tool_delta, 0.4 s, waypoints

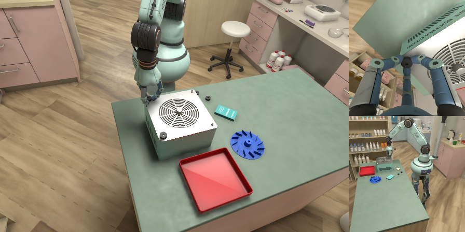R -62 557 599, 0 100 0, 71 0 -70, 19, tips 0 -17 146, 14 10 146, -15 9 146. Base. Camera 1560, 5 74 67, 100 -7 0

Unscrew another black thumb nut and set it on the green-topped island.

R501500499501500388485t500512494i487490492m516491491 B500500500
